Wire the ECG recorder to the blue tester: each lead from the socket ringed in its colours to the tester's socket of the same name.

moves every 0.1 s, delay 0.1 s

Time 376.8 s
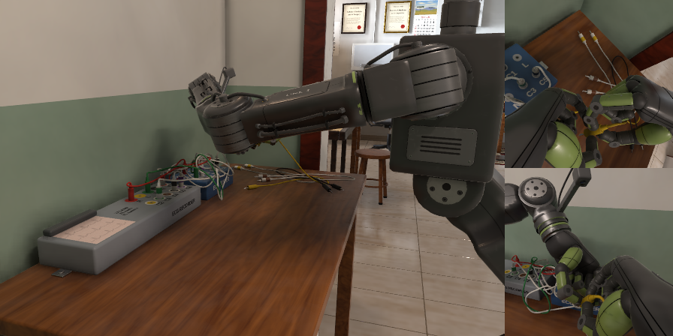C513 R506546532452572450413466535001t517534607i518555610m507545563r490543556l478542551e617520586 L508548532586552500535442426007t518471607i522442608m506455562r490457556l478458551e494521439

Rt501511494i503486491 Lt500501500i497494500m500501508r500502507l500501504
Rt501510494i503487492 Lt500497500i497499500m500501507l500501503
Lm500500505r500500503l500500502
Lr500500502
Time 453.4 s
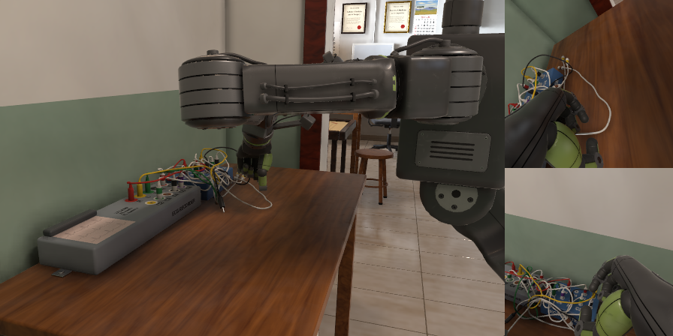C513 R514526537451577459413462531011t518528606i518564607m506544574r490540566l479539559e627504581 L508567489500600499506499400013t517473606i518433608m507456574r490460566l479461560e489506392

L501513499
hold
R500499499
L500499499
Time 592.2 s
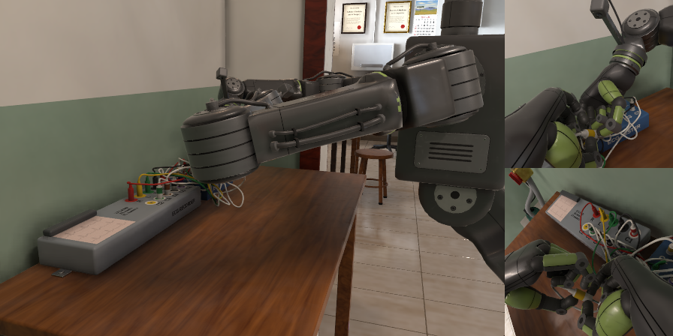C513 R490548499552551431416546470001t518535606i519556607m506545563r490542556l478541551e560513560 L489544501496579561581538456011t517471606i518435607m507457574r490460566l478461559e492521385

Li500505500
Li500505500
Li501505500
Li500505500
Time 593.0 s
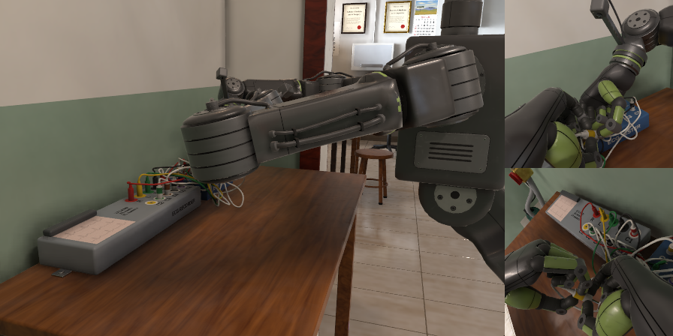C513 R490548499552551431416546470001t518535606i519556607m506545563r490542556l478541551e560513560 L489543501496579561581539456005t517472607i519447609m507457574r490460566l478461559e492521385

Lt501488495i502510493m500500497r500500498l501500498
Lt502481491i504516488r500500497
Lt502480489i504520485m500500497l501500497
Lt502480488i504521484m500500497r500500497
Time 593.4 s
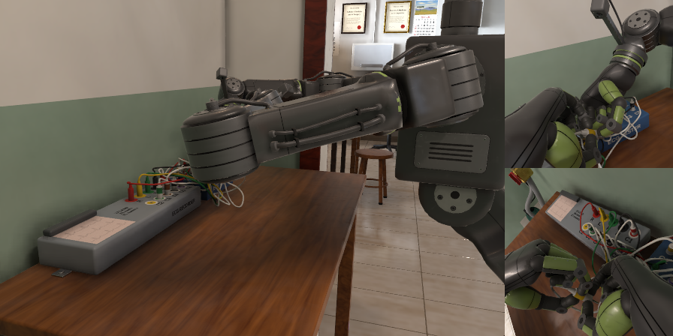C513 R490548500552551431416546470001t518535606i519556607m506545563r490542556l478541551e560513560 L489543501496579561581538456002t518468607i519446609m507456572r490460564l479461558e492521385

Lm500500497r500500497l501500497
Li505522483m500500497r500500497
L500500501
Lt502480487i505523482m500500497r500500497l500500498
hold
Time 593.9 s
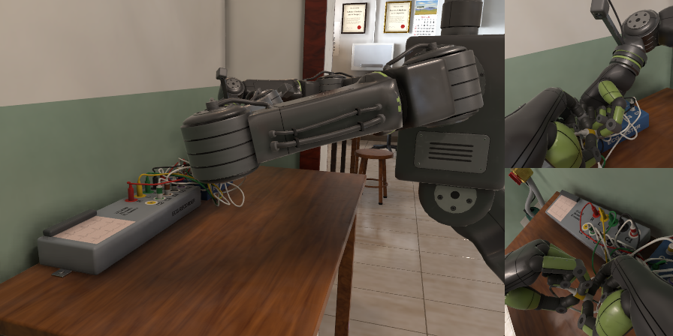C513 R490548500552551431416546470001t518535606i519556607m506545563r490542556l478541551e560514560 L489543501496579561581539456001t518467607i519445610m507456570r490460560l480461554e492521386

L501501500
Lm500500497r499499498l500499499
hold
hold
R501499500 Lm500500497r500498499l500499499
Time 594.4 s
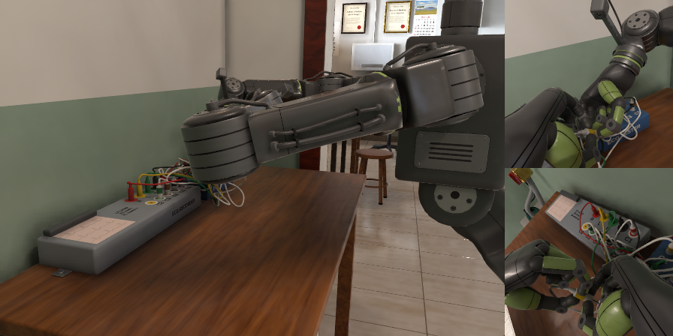C513 R490548500552551431416546470001t517535606i519556607m506545563r490542556l478541551e560514560 L489544501495579561581539456002t518467607i519445610m507455567r490459557l479460552e492521385

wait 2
Lm500500497r500499499l500499500
Rt501505498i501495498r500501500
Rt500501500i500499500r500501500
Rt500498500i500502500r500499500
Rt500496501i500503499r500499500
Rt500492500i499508499m500500502r500499501l500499501
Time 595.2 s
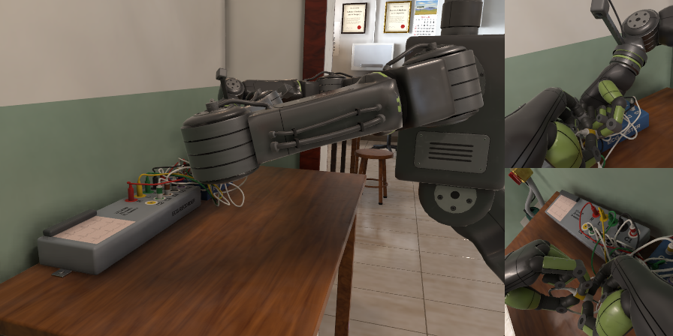C513 R490548500552551431416546470002t517534606i518558608m506545563r490542556l478541551e560514560 L489544501496579561581538456002t518467607i519445610m507455563r490457556l478458551e492521386

Ri499509499m500499506r500498503l501498503
Rt500497500i499506500m500498507r500499506l500498505 L501498500
Rm500499507
Rm500500505r500500503l500500502
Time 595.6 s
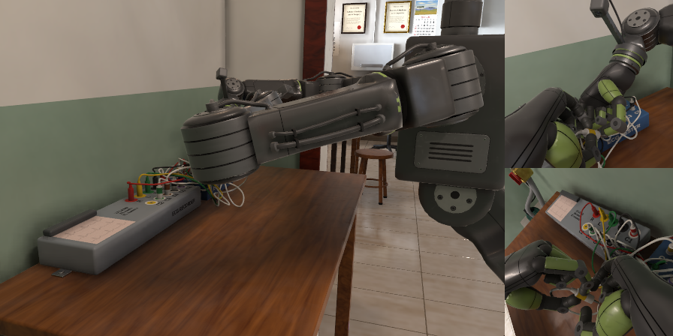C513 R490548500552551431416546470014t517527606i518567607m507543568r490540559l478539554e560514560 L489544501496579561581538456002t518467607i519445610m507455563r490457556l478458551e492521386

Rr500500502l501501503
Rr500500502
R500498502m500500501r500500502l500500502
R498495506r500500502l500500501
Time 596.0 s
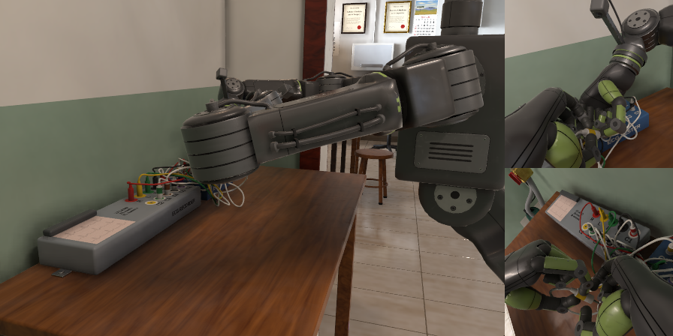C513 R490548500552551431416546470013t517527606i517567607m506543573r490540563l479540558e560514560 L489544501496579561581538456002t518467607i519445610m507455563r490457556l478458551e492521386

R496492511501500501500r500500502l500500501
R497490517504501502500l501500501 L499498498498501500500
R503488521509502505500 L494496495495502501500
R513485522514504508500 L486493489491503503500
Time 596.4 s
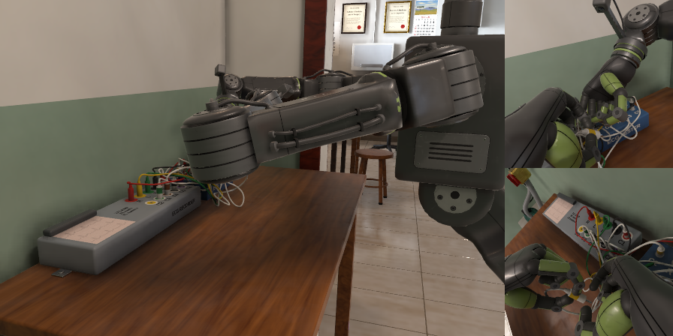C513 R489546505551553432416546472013t517527606i517567607m506543574r490540566l478540559e559512560 L488544501496580560581538455002t518467607i519445610m507455563r490457556l478458551e492521386

R524483520519505511500 L476488481484505504500
R533482518524506513500 L467484473479506505500
R537482516526506515500e544467524 L460484468475507506500
R538483514526506515500 L458489467475508506500
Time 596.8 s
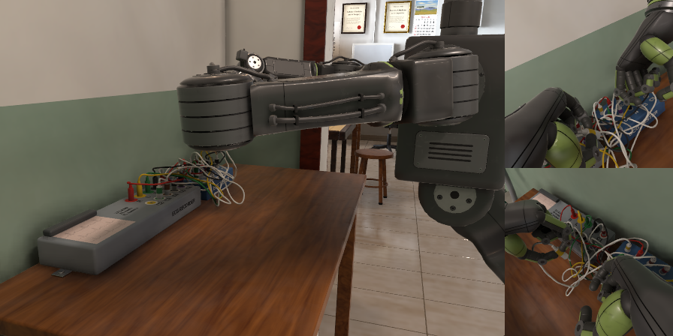C513 R497540514537577447408537490013t517527606i517567607m506543574r490540566l479540559e573502571 L478540492494591542576531443002t518467607i519445610m507455563r490457556l478458551e492508381

R538484513526506515500 L458497467477508505500
R537486513526506514500 L461506469479507505500e502483497
R533487512523506513500 L465513471482505504500
R527489509519505510500 L471516475486504504500
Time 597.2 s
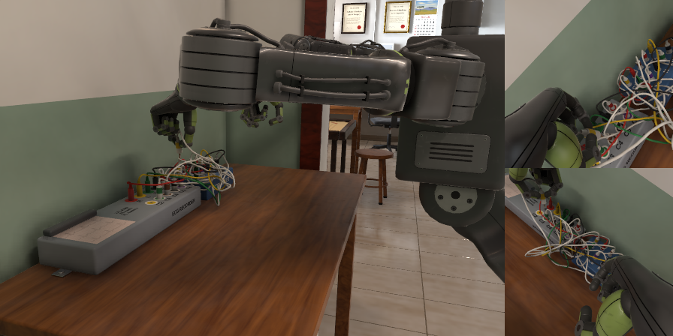C513 R512535522512597479402515510013t517527606i517567607m506543574r490540566l479540559e591491578 L460540478489599510567514427002t518467608i519445610m507455563r490457556l478458551e493497378

R519493506513503507500 L479517481490503503500
R511496503508502504500 L486515488494502502500
R505498501 L494511495
L499506498
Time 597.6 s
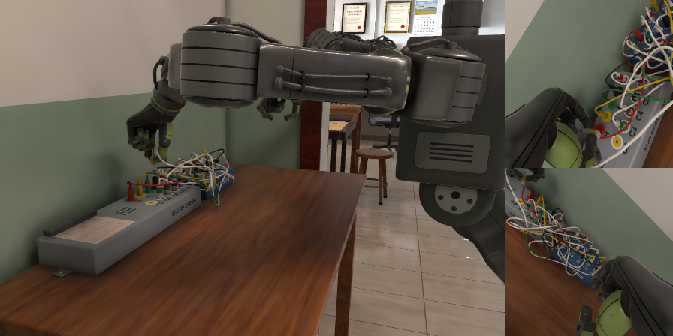C513 R520532526499600499401500517013t517527606i517567607m506543574r490540566l479540559e598488579 L450547469486599495563505422002t518467608i519445610m507455563r490457556l478458551e493497378

L501502499
hold
hold
L501499500
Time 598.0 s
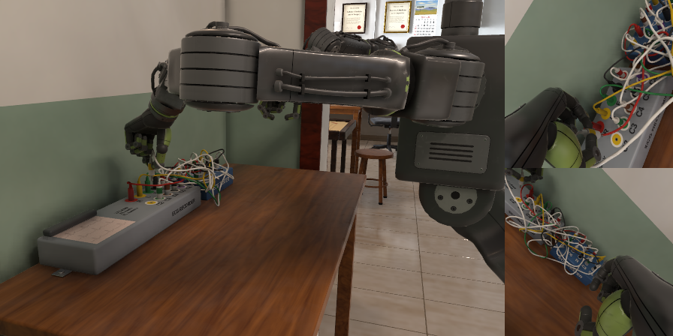C513 R520532526500600500401500517013t517527606i517567607m506543574r490540566l479540559e597488579 L449549469485599495563505422002t518467608i519445610m507455563r490457556l478458551e493498378

R501499500
hold
R501500499
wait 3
L501500498499500500500
L501501495
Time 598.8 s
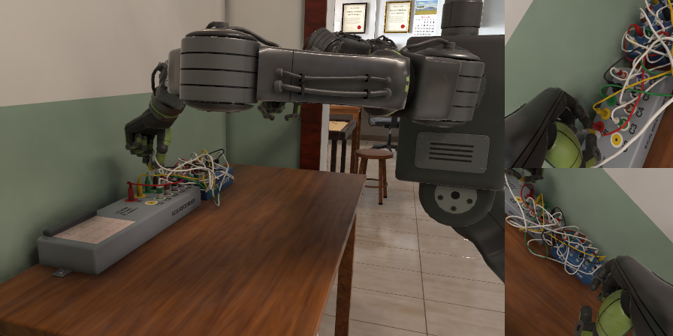C513 R520532526500600500401500517013t517527606i517567607m506543574r490540566l479540559e597488579 L449549469485599495563505422002t518467608i519445610m507455563r490457556l478458551e493498378

L501504493499500501500
L501508493499500501500
L501512495
L501513497
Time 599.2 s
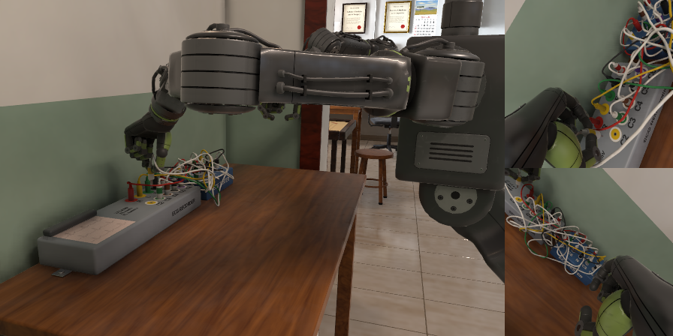C513 R520532526500600500401500517013t517527606i517567607m506543574r490540566l479540559e597488579 L449551466484599493563504422002t518467608i519445610m507455563r490457556l478458551e493499377

L501514499
L501513499
L500509499
L500506499
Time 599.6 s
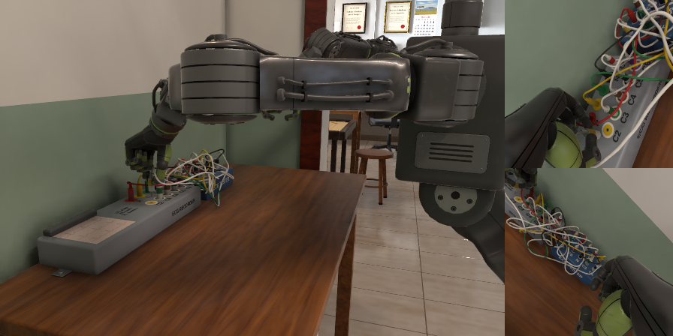C513 R520532526500600500401500517013t517527606i517567607m506543574r490540566l479540559e597488579 L449557466484599493563504422002t518467608i519445610m507455563r490457556l478458551e493502377

hold
L501500500
hold
hold
L501499501
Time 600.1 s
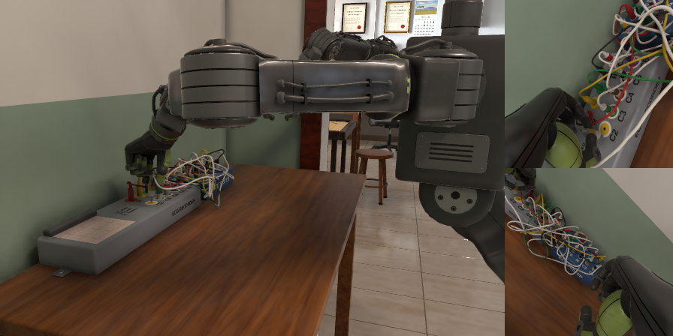C513 R520532526500600500401500517013t517527606i517567607m506543574r490540566l479540559e597488579 L449559466485599493563504422002t518467608i519445610m507455563r490457556l478458551e493503377

L500499502
L499500504
L499500506500500501500
L499500505
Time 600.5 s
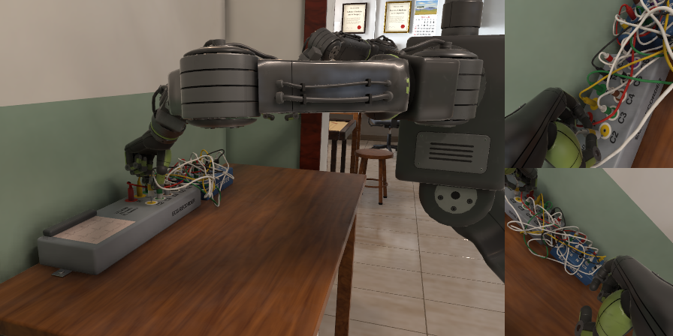C513 R520532526500600500401500517013t517527606i517567607m506543574r490540566l479540559e597488579 L449559467485599493563504422002t518467608i519445610m507455563r490457556l478458551e492503378

L499500503
L500500502501500500500
L501501501
L501502500
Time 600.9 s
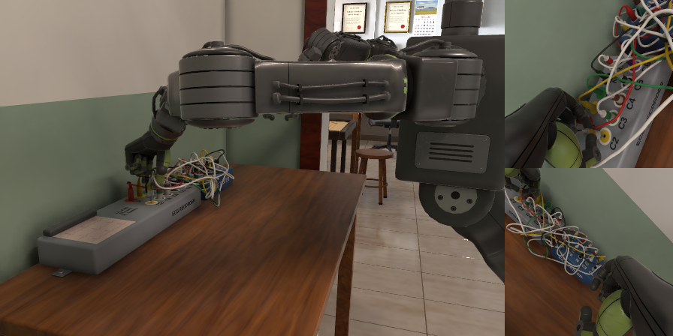C513 R520532526500600500401500517013t517527606i517567607m506543574r490540566l479540559e597488579 L448560469484598493563505422002t518467608i519445610m507455563r490457556l478458551e492504379

L501504499
L501504499
L500502499e499497501
Le499497502
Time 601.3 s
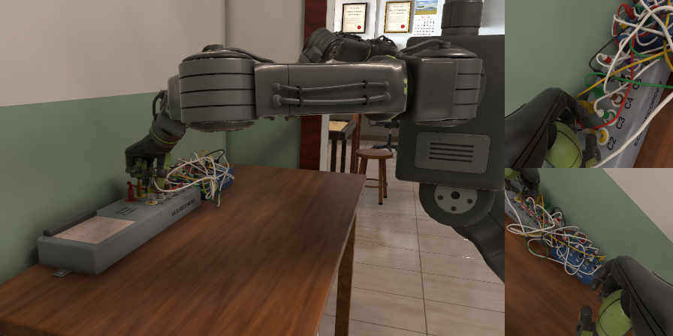C513 R520532526500600500401500517013t517527606i517567607m506543574r490540566l479540559e597488579 L448561469484598494563505422002t518467607i519445610m507455563r490457556l478458551e492504379

L501501500
hold
hold
hold
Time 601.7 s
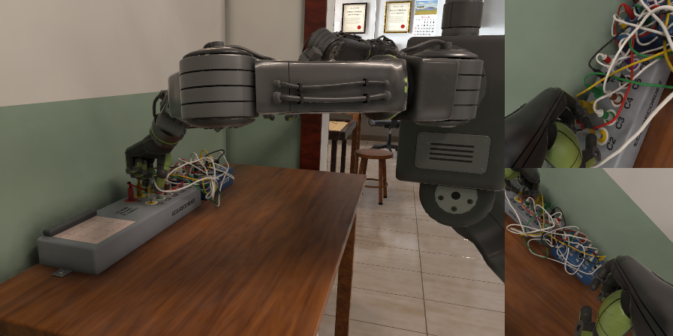C513 R520532526500600500401500517013t517527606i517567607m506543574r490540566l479540559e597488579 L448561469484598494563505422002t518467607i519445610m507455563r490457556l478458551e492504380

L501504499
L501506499
L501509499
L500509499
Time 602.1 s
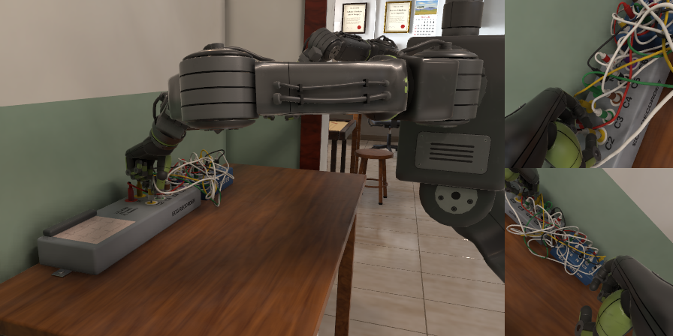C513 R520532526500600500401500517013t517527606i517567607m506543574r490540566l479540559e597488579 L448562469484598494563505422002t518467607i519445610m507455563r490457556l478458551e492504379

L501511499
L501513499
L501515498
L501514498
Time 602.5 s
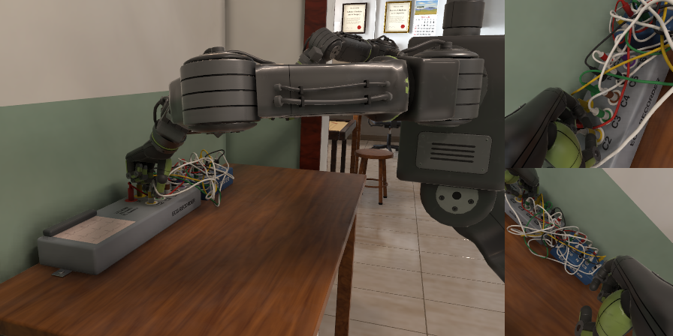C513 R520532526500600500401500517013t517527606i517567607m506543574r490540566l479540559e597488579 L448564469483598494562506422002t518467607i519445610m507455563r490457556l478458551e492505380

L501516498
L501518498
L501518498
hold
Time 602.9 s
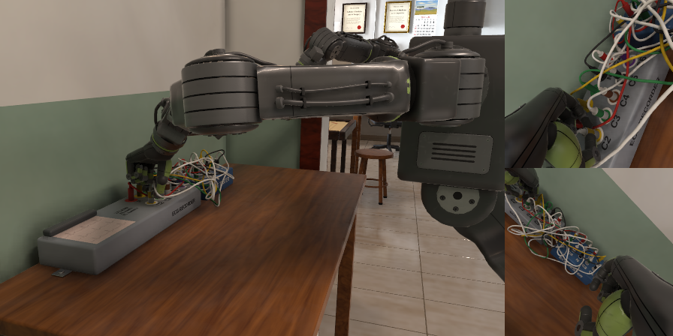C513 R521532526499600500401499517013t517527606i517567607m506543574r490540566l479540559e597488579 L448565469482598495562507422002t518467607i519445610m507455562r490457556l478458551e492506380

L501517498
hold
hold
hold
L500500500t503480488i505522483m500500501
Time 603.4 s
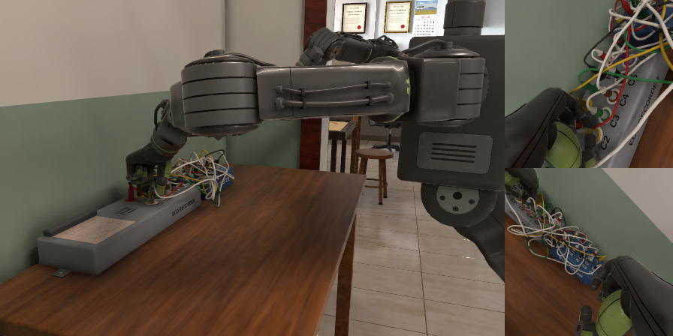C513 R521532526500600500401500517013t517527606i517567607m506543574r490540566l479540559e597488579 L448565469482598495562507422002t517467607i519445610m507455562r490457556l478458551e492506380

L501500499t501488494i503514490m500501504r500501502l500501501
L501501499t499505500i499492498m500501506r500502507l501501502
Lt497516502i497478500m500502509r500502506l501502507
Lt497520502i497477501m500501507
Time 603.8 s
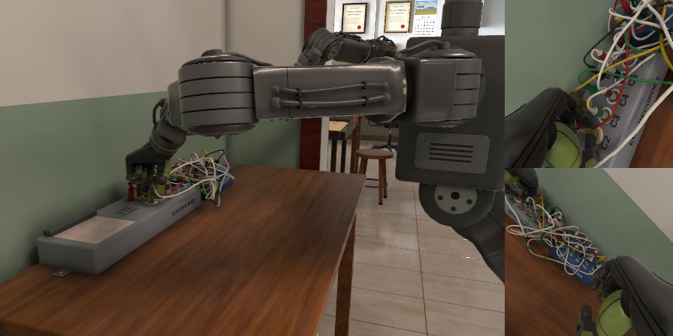C513 R520532526500600500401500517013t517527606i517567607m506543574r490540566l479540559e597488579 L448565469484598494562505422002t517467607i518445609m507456564r490459558l478459552e492506380

Lt498518501i497480501m500500508r500500502
L502500500t499513500i499489500r500500502l500501502
L502499500i499492500m500499506r500500502l500500502
L503498501m499499507r500500502l500500501
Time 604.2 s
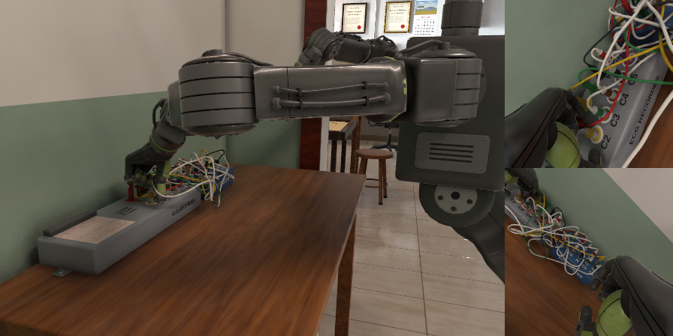C513 R520532526500600500401500517013t517527606i517567607m506543574r490540566l479540559e597488579 L448565468484598493563505422034t515488609i515421610m507457572r490460563l479461558e492506380

L503497501r500500502
L503496502
L503494502t500501500m500500502
L503492501t500499500m500500498
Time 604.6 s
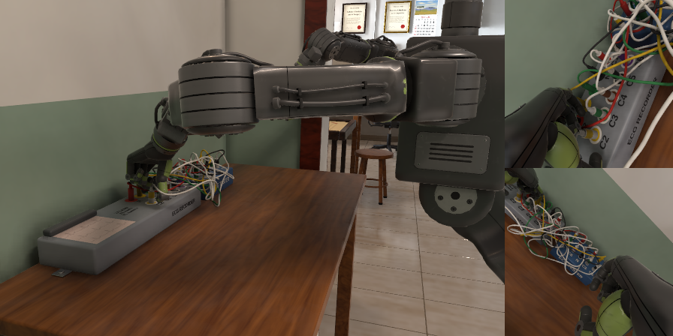C513 R520532526500600500401500517013t517527606i517567607m506543574r490540566l479540559e597488579 L449565469484598493563505422039t515491609i515418610m506456579r490460566l478461559e492506380

L503491501i500499500m501501496
L503490501t500499500m501501495
L504490501i500501500
L505489501t500499500i500502500
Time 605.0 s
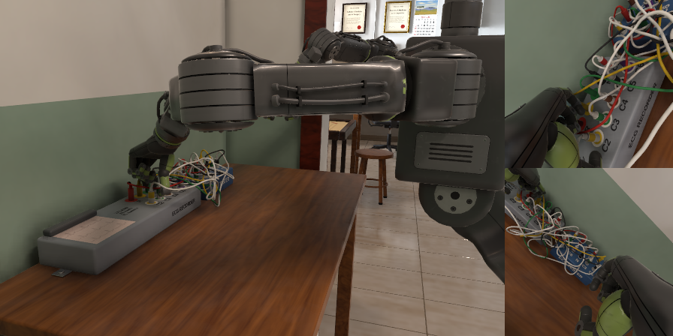C513 R520532526500600500401500517013t517527606i517567607m506543574r490540566l479540559e597488579 L450561470484598493563505422037t515489609i515416610m506456576r490460566l478461559e492504380

L505489501i500503500
L505487502
L506484502
L508481502i500501500
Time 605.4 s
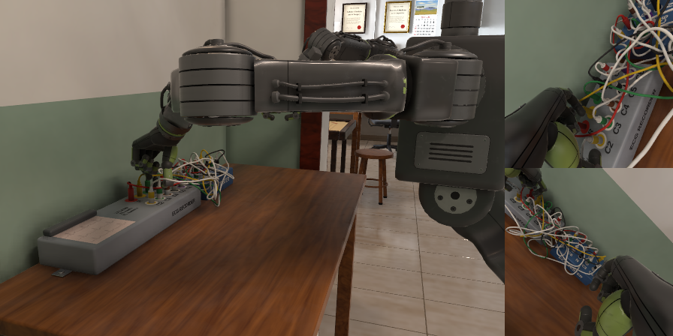C513 R520532526500600500401500517013t517527606i517567607m506543574r490540566l479540559e597488579 L452557471484598493563505422033t515486609i515419610m507457574r490460566l478461559e492503380

L509480501
L510479501e501487499
L510479501t500503500
L509481501
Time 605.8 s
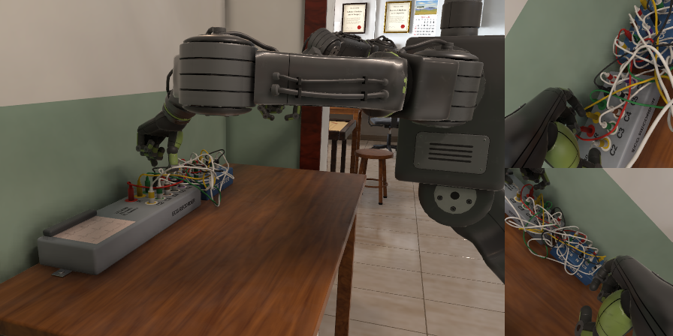C513 R520532526500600500401500517013t517527606i517567607m506543574r490540566l479540559e597488579 L455549472484598494562505422033t515486609i515420610m507457574r490460566l478461559e492499380

L507483502t501500500
L505488502t500499500
L503493501
L502496500
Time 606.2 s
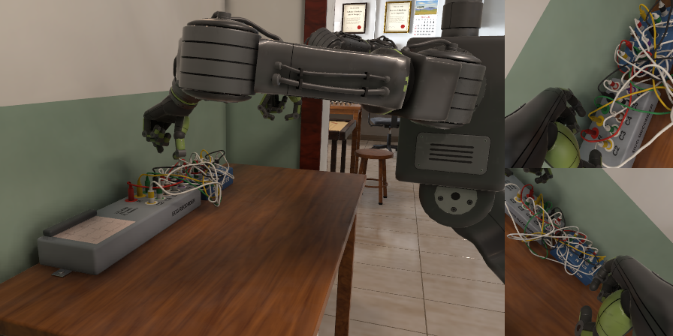C513 R520532526500600500401500517013t517527606i517567607m506543574r490540566l479540559e597488579 L458543472484598493562505422034t516487609i515420610m507457574r490460566l478461559e492495380

L501498499
hold
hold
hold
R498499503501499501500e501497501 L502498495501498500500e500497497
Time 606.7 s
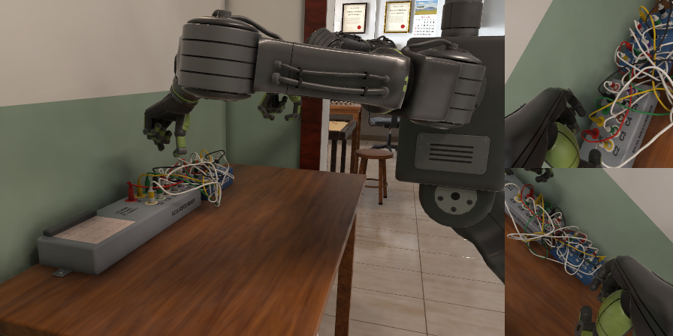C513 R520532526500600500401500517013t517527606i517567607m506543574r490540566l479540559e597488579 L458542472484598493562505422033t515487609i515420610m507457574r490460566l478461559e492495380

R494500508501499502500 L504497491503497500500e503496489
R489502515501498504500 L506495484505495501500e506500481
R485505522501497506500 L509496477506492500500e509505475
R479503528501496508500 L511492470509489500500e514504467
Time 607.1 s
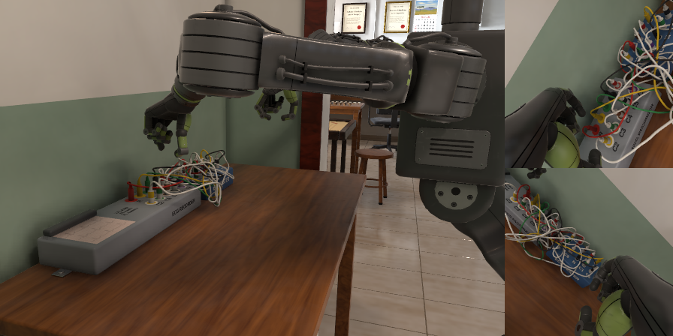C513 R517533530497600501401497515013t517527606i517567607m506543574r490540566l479540559e599488579 L459541469484599496566508425033t515487609i515420610m507457574r490460566l478461559e494494375

R476504531501496509500 L512492466510488500500
R477504529501496509500 L512492468509489500500
R481504525501496508500 L510494473507491500500
R487502518501497506500 L507496482505494500500
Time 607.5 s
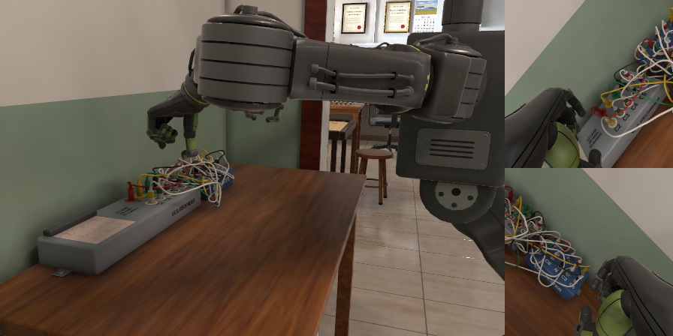C513 R507535542485599501402485509013t517527606i517567607m506543574r490540566l479540559e603494581 L464538456483598507577518439033t515487609i515420610m507457574r490460566l478461559e501496361

R492501512 L505497489503496500500
L503498494
R500499501500500501500
hold
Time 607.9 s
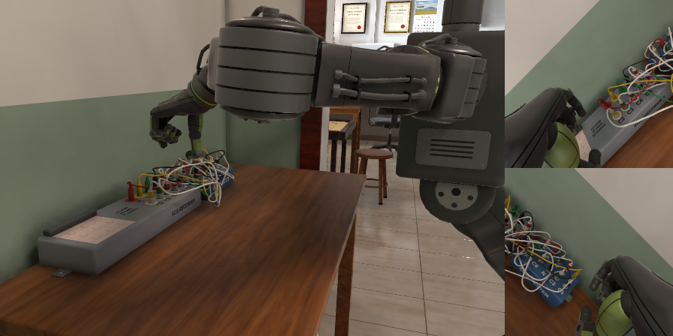C513 R502536548480598502402480506013t517527606i517567607m506543574r490540566l479540559e604495581 L466537450482598511581521445033t515487609i515420610m507457574r490460566l478461559e505498355

hold
hold
L501499500501500500500
L502499503t502488497i502512497
L504499507501500502500
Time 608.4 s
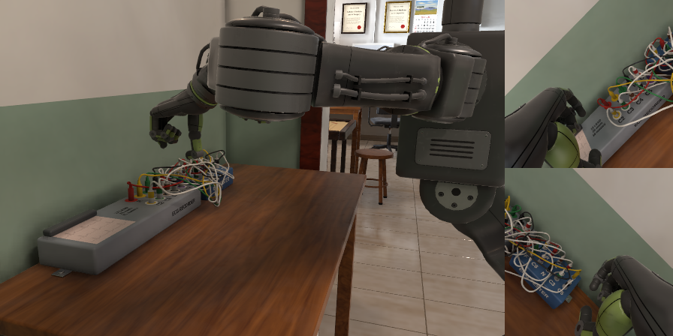C513 R502536548479598502402479506013t517527606i517567607m506543574r490540566l479540559e605496581 L466537451483598512581521445033t515487609i515420610m507457574r490460566l478461559e505498355

L508500515502499504500t502490498
L513500525504499506500t501494499i501505499
L517500533505499508500t499501499i500504499m500500499
L519501539506499510500t499503500i500503501m499500500e480504536
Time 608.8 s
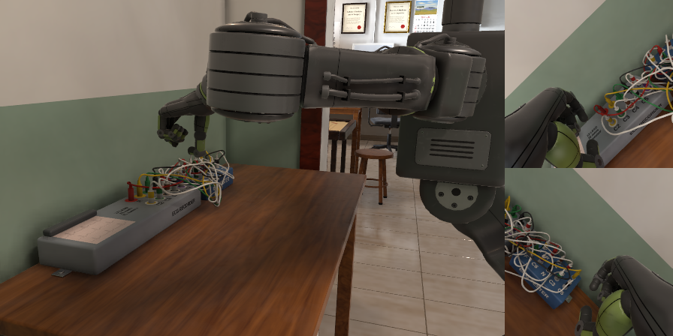C513 R502536548479598502402479506013t517527606i517567607m506543574r490540566l479540559e605496581 L469537457477596515580527447015t517474607i517432607m507457574r490460566l478461559e501499359

Re500499500 L521501543506499510500t500499500i500501501
L522501544507499510500
L522500544507499511500i500501500
L522503543507499511500t500494498i501507497m500500498r500500499l500500499
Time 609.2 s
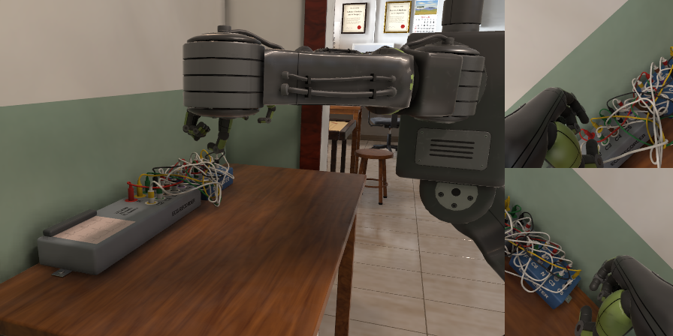C513 R502535548479598502402479506013t517527606i517567607m506543574r490540566l479540559e604495581 L477537475464590523576543451013t517474606i517434608m506457574r490460566l478461559e493500377

L521502543507499511500t500499500i500500499m501500500r500500501l501500500
L520503542506498510500
L518505539506499509500i499497501r500500501l500500501e501513553
L515509534505499508500e504512545
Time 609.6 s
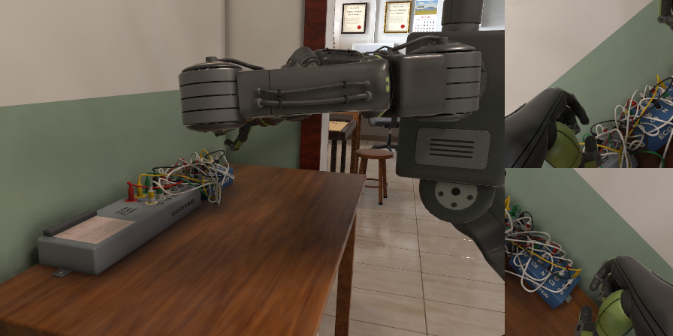C513 R502536548479598502402479506013t517527606i517567607m506543574r490540566l479540559e605495581 L485539495450581531569559458010t517471606i518436607m507457574r490460566l479461559e489508402

L509515527503499506500e505514534
L503521520502500503500e506516523
L499525514e505516513
L497525511e505515510
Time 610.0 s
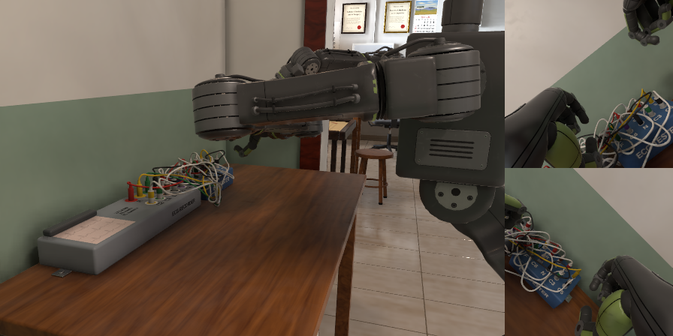C513 R502536548479598502402479506013t517527606i517567607m506543574r490540566l479540559e605495581 L489545508443575534564566462011t517472606i517435608m507457574r490460566l478461560e491514417

L495525509e505514508
R500499499 L494522508e504511506
L493519506
L493515504
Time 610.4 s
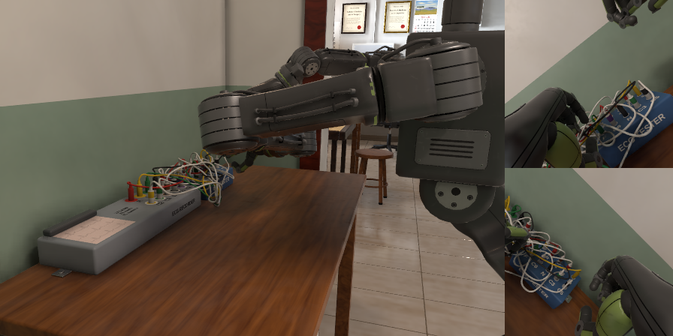C513 R502536548479598502402479506013t517527606i517567607m506543574r490540566l479540559e604495581 L486556513443575534564567462011t517472606i517435608m507457574r490460566l478461560e493520421

L494510503500500501500
L496506501
L498504500
L499501499
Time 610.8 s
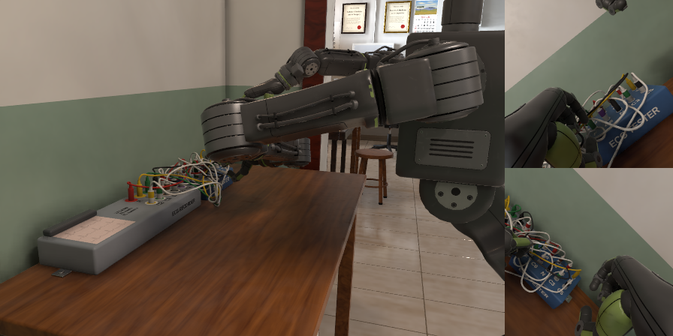C513 R502536548479598502402479506013t517527606i517567607m506543574r490540566l479540559e604495581 L484561515443574534564567462011t517472606i517435608m507457574r490460566l478461560e494523422

hold
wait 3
L500498498
hold
hold
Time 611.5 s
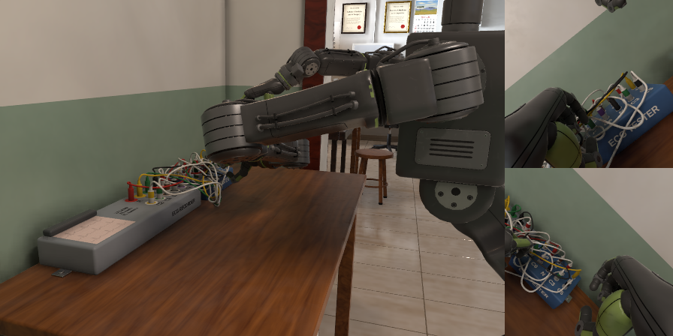C513 R502536548479598502402479506013t517527606i517567607m506543574r490540566l479540559e604495581 L484562515443574534564567462011t517472606i517435608m507457574r490460566l478461560e494523421

hold
L498502499
L497506500
L495510501
L494512502
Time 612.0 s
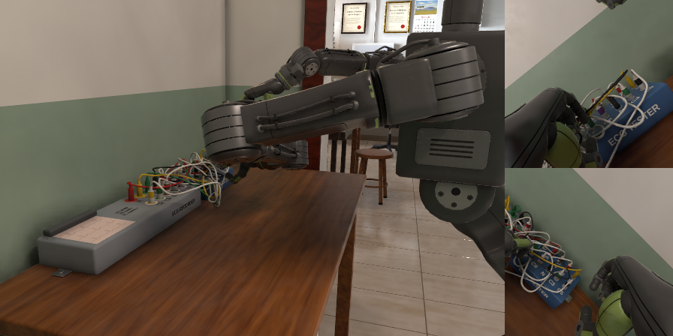C513 R502536548479598502402479506013t517527606i517567607m506543574r490540566l479540559e604495581 L483563515443574534564567462011t517472606i517435608m507457574r490460566l478461560e494524421

L494512503e502504503
L495509502e502502505
L496505502
L497504501
